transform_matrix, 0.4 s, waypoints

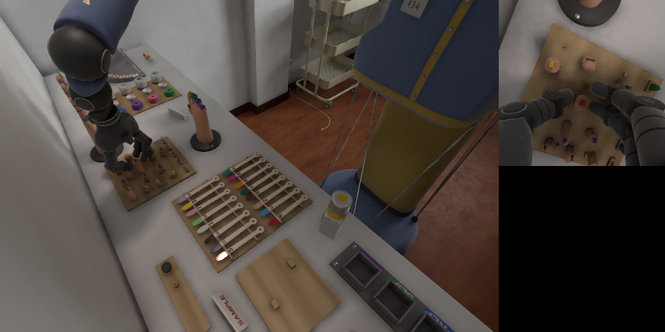R 892 -293 828, -1 -21 -98, -89 -44 10, 21, tips 0 -23 176, 15 21 178, -15 21 178. Base. Camera 853 332 1365, -32 -58 -75, -85 53 -5
matrix: 0.455 -0.890 -0.010 0.892 -0.872 -0.443 -0.207 -0.293 0.180 0.103 -0.978 0.828; gripper: 0.021; thumb: 0.000 -0.023 0.176; index: 0.015 0.021 0.178; middle: -0.015 0.021 0.178
base: 0.000 0.000 0.000

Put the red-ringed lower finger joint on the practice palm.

matrix: 0.455 -0.891 -0.009 0.892 -0.872 -0.443 -0.206 -0.293 0.180 0.101 -0.978 0.829; gripper: 0.010; thumb: 0.000 -0.018 0.176; index: 0.015 0.014 0.178; middle: -0.015 0.016 0.178
